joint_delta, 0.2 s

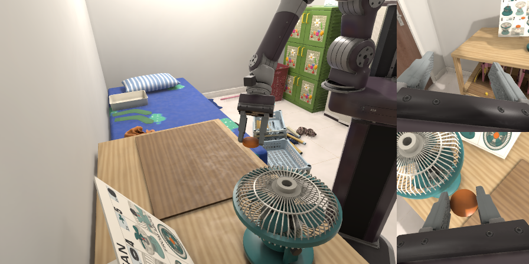R joints 44 3 50 100 92 33 42, 428 -379 226, 66 11 -74, 17 -99 1, 45. L joints 64 46 63 115 -77 -97 119, 317 222 181, 97 -21 -7, -22 -93 -30, 94. Torso joints 768. Base. Camera 983 -205 564, -75 -46 -48, -50 87 -5

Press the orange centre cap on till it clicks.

R426527448491450505561490 B500500500
